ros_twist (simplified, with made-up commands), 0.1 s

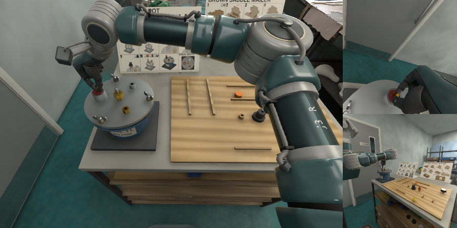R 501 232 203, -4 0 -100, 45 89 -2, 0, tips 16 37 124, 16 57 125, 7 45 63, -10 43 56, -22 42 51. Base. Head 0 52. Camera 129 -1 539, 62 0 -79, 0 -100 0

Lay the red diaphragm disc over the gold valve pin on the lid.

twist: {linear: {x: 0.000, y: 0.000, z: 0.000}, angular: {x: 0.00, y: 0.00, z: 0.00}}
gripper: {position: 0.000}
thumb: {thumb_x: 0.000, thumb_y: 0.000, thumb_z: 0.000}
index: {index_x: 0.000, index_y: 0.000, index_z: 0.000}
middle: {middle_x: 0.000, middle_y: 0.000, middle_z: 0.000}
ring: {ring_x: 0.000, ring_y: 0.000, ring_z: 0.000}
little: {little_x: 0.000, little_y: 0.000, little_z: 0.000}
cmd_vel: {linear: {x: 0.000, y: 0.000}, angular: {z: 0.00}}
head: {pan: 0.00, tilt: 0.00}
